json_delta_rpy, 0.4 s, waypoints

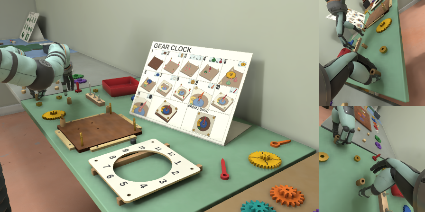R 497 193 61, 0 0 -100, 54 84 0, 61, tips 13 3 105, 18 76 106, 3 77 105. L 394 326 21, 0 0 -100, -67 74 0, 12, tips 14 -26 104, 18 -50 106, 3 -49 105. Base. Camera 132 -1080 461, 51 78 -36, 83 -55 -2

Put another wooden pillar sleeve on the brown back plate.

{"right": {"position": {"x": 0.0, "y": 0.5, "z": -16.3}, "rotation": {"roll": 0.1, "pitch": -0.1, "yaw": 0.0}, "grip": 0.46, "thumb": {"thumb_x": 0.0, "thumb_y": 11.8, "thumb_z": 0.0}, "index": {"index_x": 0.0, "index_y": -10.8, "index_z": -0.1}, "middle": {"middle_x": 0.0, "middle_y": -14.6, "middle_z": 0.1}}, "left": {"position": {"x": -0.2, "y": -0.1, "z": -0.3}, "grip": 0.00, "thumb": {"thumb_x": 1.1, "thumb_y": -7.3, "thumb_z": -2.0}, "index": {"index_x": -0.5, "index_y": 5.5, "index_z": -1.8}, "middle": {"middle_x": 0.2, "middle_y": 2.3, "middle_z": -0.9}}, "base": {"forward": 0.1, "left": 0.0, "turn_left": 0.0}}
